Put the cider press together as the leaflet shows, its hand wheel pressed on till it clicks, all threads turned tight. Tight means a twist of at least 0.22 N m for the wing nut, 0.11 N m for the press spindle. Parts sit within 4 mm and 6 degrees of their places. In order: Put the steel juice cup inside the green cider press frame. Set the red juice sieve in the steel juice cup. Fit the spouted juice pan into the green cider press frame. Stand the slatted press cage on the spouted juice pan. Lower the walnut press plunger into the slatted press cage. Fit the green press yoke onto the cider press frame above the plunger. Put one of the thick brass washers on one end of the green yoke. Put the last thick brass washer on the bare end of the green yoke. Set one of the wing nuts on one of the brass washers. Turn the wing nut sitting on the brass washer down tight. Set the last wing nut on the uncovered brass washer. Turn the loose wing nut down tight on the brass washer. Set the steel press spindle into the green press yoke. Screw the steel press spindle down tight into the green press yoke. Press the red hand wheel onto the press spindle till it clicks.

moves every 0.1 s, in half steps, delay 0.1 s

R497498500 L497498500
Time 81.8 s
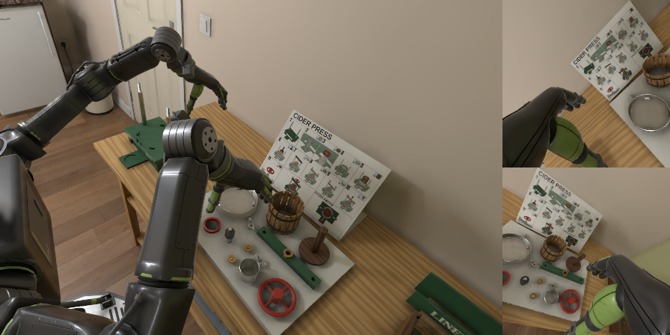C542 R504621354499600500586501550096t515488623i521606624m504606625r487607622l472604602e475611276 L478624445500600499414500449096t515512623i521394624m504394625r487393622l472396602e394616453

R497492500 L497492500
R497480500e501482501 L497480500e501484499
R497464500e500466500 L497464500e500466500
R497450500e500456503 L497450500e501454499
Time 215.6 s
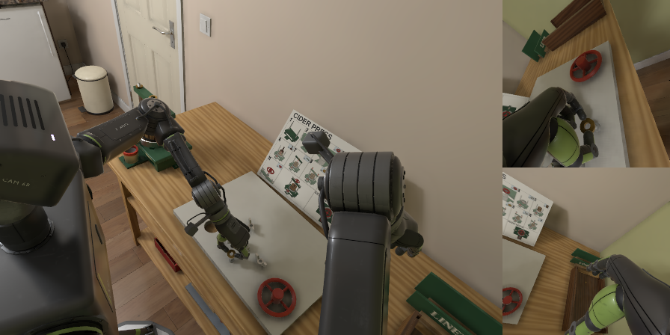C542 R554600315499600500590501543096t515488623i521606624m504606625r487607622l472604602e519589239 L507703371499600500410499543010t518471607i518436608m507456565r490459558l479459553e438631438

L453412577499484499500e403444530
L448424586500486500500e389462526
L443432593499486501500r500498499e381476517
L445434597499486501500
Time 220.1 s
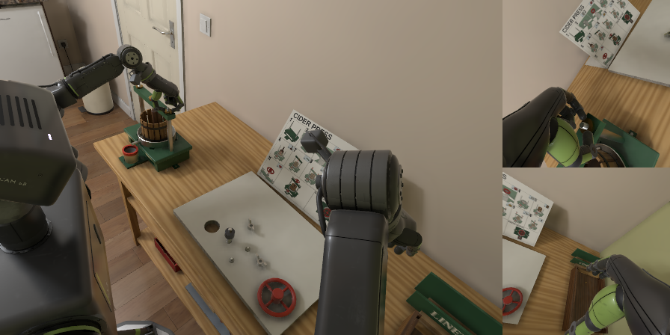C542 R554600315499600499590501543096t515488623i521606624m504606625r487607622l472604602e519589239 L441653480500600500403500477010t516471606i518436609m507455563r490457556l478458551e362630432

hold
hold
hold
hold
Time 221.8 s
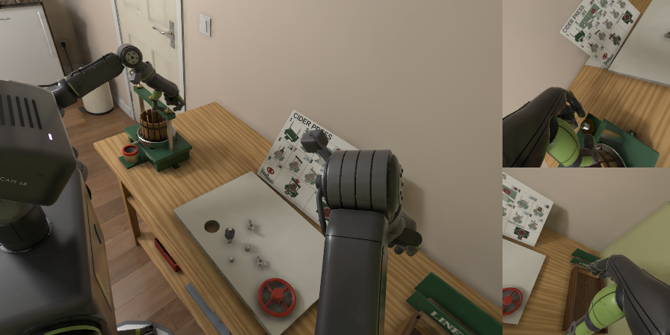C542 R554600315499600499590501543096t515488623i521606624m504606625r487607622l472604602e519589239 L441652480500600500403499477018t516476606i517430608m507456572r490459563l478461555e363630432

L500468497r500500502
L500482497l501500502
L499492499r500501501
hold
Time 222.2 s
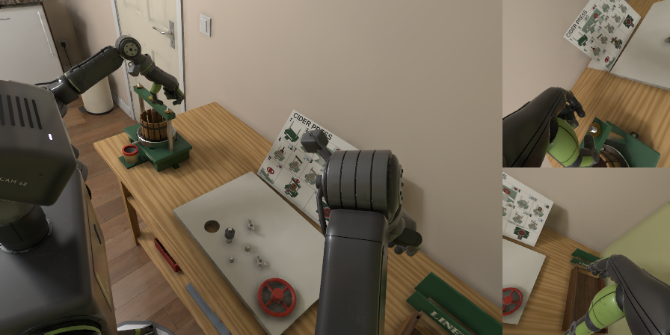C542 R554600315499600499590501543096t515488623i521606624m504606625r487607622l472604602e519589239 L441646480500600500403500477018t516476606i517430608m507456574r490459565l478461557e364628434

Ll500500501
Lt501500500
Lt501503505i500495507m499500506
Lt501512514i501484515m498494525
Lt500525517i504472516m498469545
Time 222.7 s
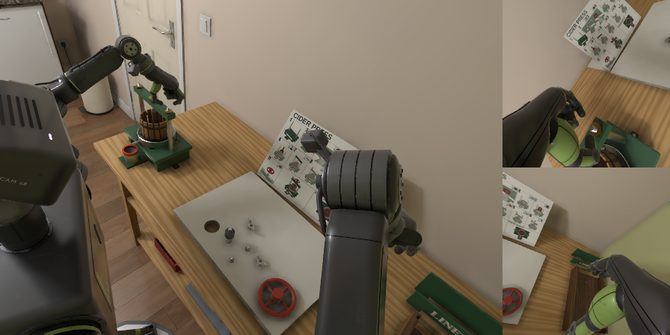C542 R554600315499600499590501543096t515488623i521606624m504606625r487607622l472604602e519589239 L441646480500600500403500477021t517478610i517427613m506457578r490460566l479461559e364628434

Lt500530511i505472508m499444542
Lt499522503i506485502m499452523
Lt498511499i504493499m504470504
Lt498504498m502486499
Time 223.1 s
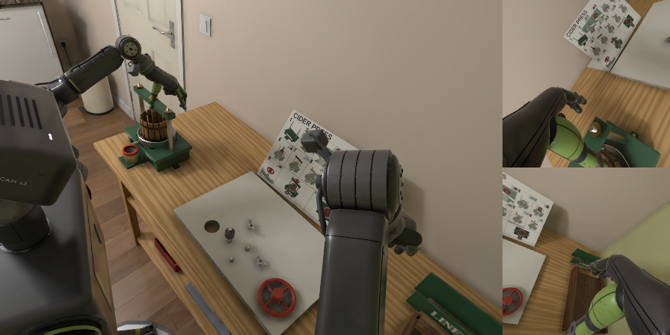C542 R554600315499600499590501543096t515488623i521606624m504606625r487607622l472604602e519589239 L441646480499600500403499477095t517509624i523396625m504404626r490460566l479461559e364628434

Lt499502499
hold
hold
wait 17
L517508474t500484502i500511501m500511501
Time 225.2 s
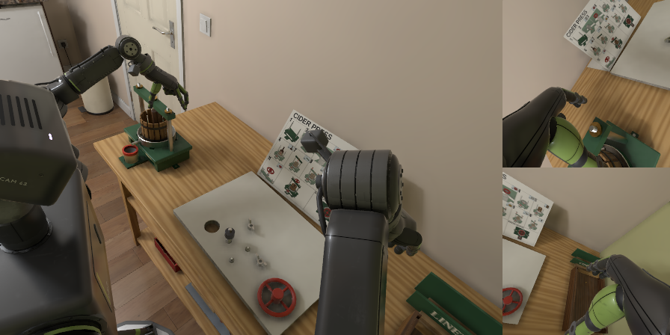C542 R554600315499600499590501543096t515488623i521606624m504606625r487607622l472604602e519589239 L441646480500600500403500477096t515512623i524396625m506394625r490460566l479461559e364628434

L536520450500498500500t500482502i500512501m500513501
L552532429t500485501i500511500m500512500
L566540420500498500500t500489499i500509499m500511499
L576544417500498500500t499488500i500510500m500511500
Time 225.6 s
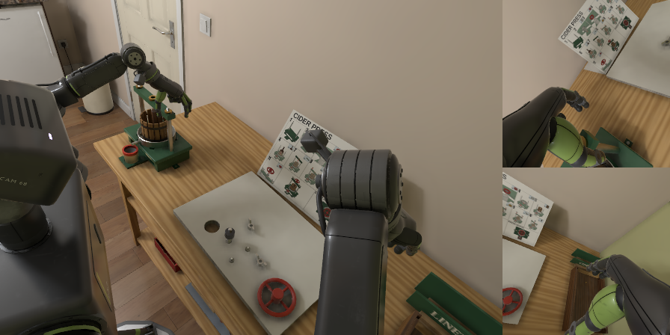C542 R554600315499600499590501543096t515488623i521606624m504606625r487607622l472604602e519589239 L448651472499600500403499476074t516496625i524408626m506406626r490460566l479461559e363629433

L580546418t499492500i500511500m500512500
L581548423499496499500t500495500i500512500m500512500
L582548424t500497500i500505500m500505500
L582548424501496499500i500505500m500505500
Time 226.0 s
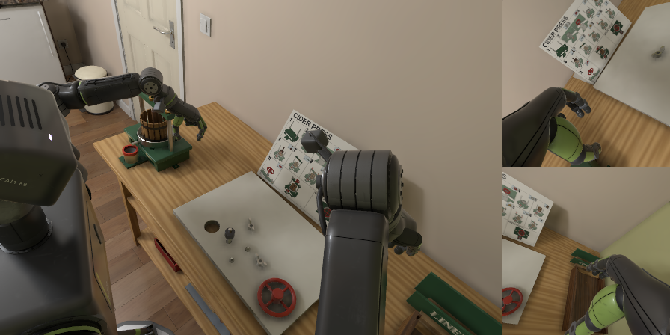C542 R554600315499600499590501543096t515488623i521606624m504606625r487607622l472604602e519589240 L465661454499600500403499474049t515485624i524422626m506421625r490460566l479461559e368626436

L584548426501496499500t500497500
Re500500500 L582548427t500499500i500502500m500501500e583478528
L581548428500496500500t501494499i500503499m500503499r500500499l500500499
L582546427501496499500t500498500i500501500m500501500r500499500l501500500
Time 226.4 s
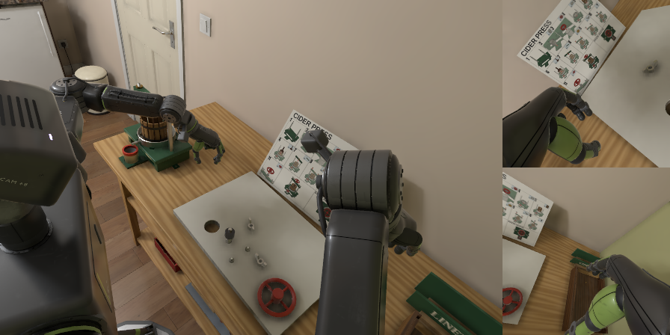C542 R554600315499600499590501543096t515488623i521606624m504606625r487607622l472604602e519589240 L483673439499600500404499472042t515482624i524426626m506425625r490460566l479461559e383622442

L581550426t500495499i500503499m500504499r500500499l500500499
L582550427500498497500t500501500i500498500m501500500r500500501l500500501
L584550428i500498500
L582548430500498500500m500498501e621510486
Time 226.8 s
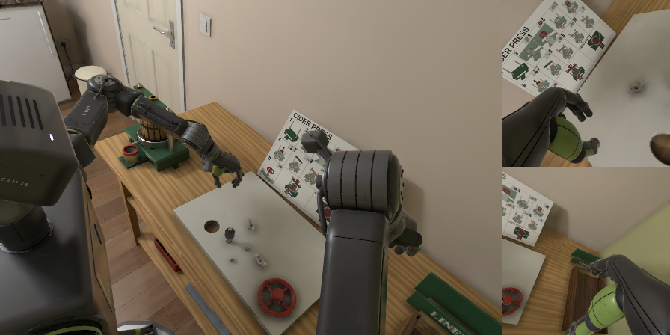C542 R554600315499600499590501543096t515488623i521606624m504606625r487607622l472604602e518589239 L499682425499600500404499471035t515478624i524429625m506428625r490460565l479461559e407620445

L578548431500496500500e615514479
L563538444e589520477
L544528459e563518481
L521512479
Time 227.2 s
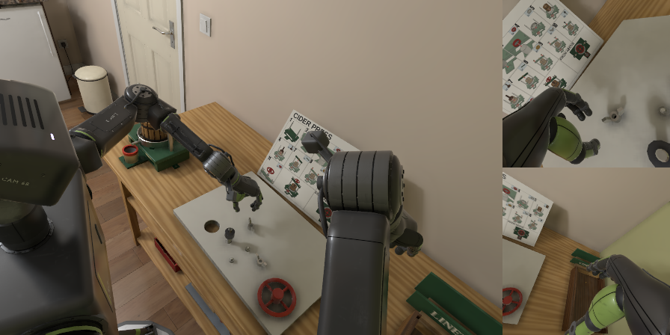C542 R554600315499600499590501543096t515488623i521606624m504606625r487607622l472604602e518589239 L517694409499600500405499469039t515480624i524426625m506426626r490460566l479461560e431623441

hold
L497498503
hold
hold
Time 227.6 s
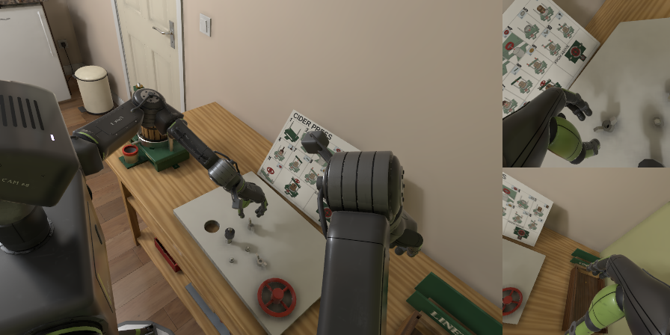C542 R554600315499600500590501543096t515488623i521606624m504606625r487607622l472604602e518589239 L520696406500600500405500469039t515480624i524426625m506426626r490460566l479461560e435624439

hold
L499498501
L497500503
hold
L499498501
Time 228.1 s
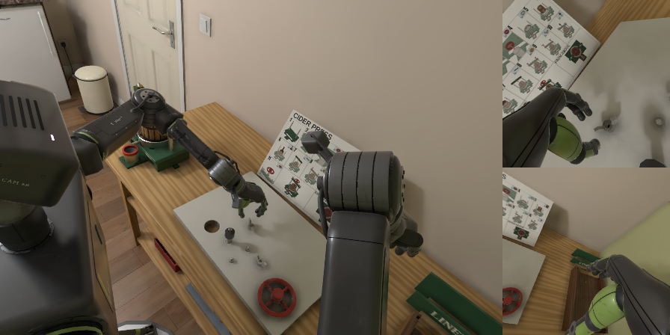C542 R554600315499600500590501543096t515488623i521606624m504606625r487607622l472604602e518589239 L520696406500600500405500469039t515480624i524426625m506426626r490460566l479461560e435624439

hold
hold
L502502487
L506506476
